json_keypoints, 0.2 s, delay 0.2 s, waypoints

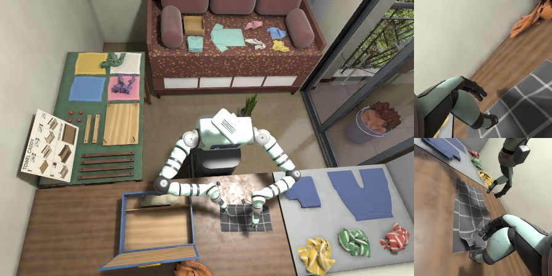R 466 -39 74, 2 3 -100, 73 68 4, 32, tips 13 17 105, 17 62 105, 3 62 105. L 579 132 102, 4 0 -100, -100 0 -4, 41, tips 13 -12 104, 18 -66 106, 3 -66 105. Base. Camera 720 -303 1580, -44 13 -89, 10 99 9
{"right": {"points": [463.6, -42.6, 194.0, 447.4, -56.7, 73.1, 485.4, -21.5, 75.0], "thumb": [12.9, 17.2, 104.8], "index": [17.3, 61.5, 105.1], "middle": [3.2, 61.7, 104.9]}, "left": {"points": [574.0, 132.1, 222.0, 548.3, 131.8, 100.9, 609.1, 131.8, 103.3], "thumb": [12.7, -12.4, 104.4], "index": [17.8, -65.9, 105.6], "middle": [3.3, -65.9, 105.4]}, "base": [0.0, 0.0, 0.000]}

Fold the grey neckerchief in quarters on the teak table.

{"right": {"points": [469.9, -14.1, 162.4, 452.8, -27.4, 41.9, 490.5, 4.0, 43.0], "thumb": [12.8, 18.2, 104.7], "index": [17.4, 61.0, 105.1], "middle": [3.2, 61.2, 104.9]}, "left": {"points": [574.0, 133.2, 222.0, 548.2, 133.1, 101.0, 608.9, 132.6, 103.3], "thumb": [13.2, -12.4, 104.3], "index": [17.4, -66.7, 105.1], "middle": [3.3, -66.1, 105.4]}, "base": [-0.1, 0.7, 0.000]}
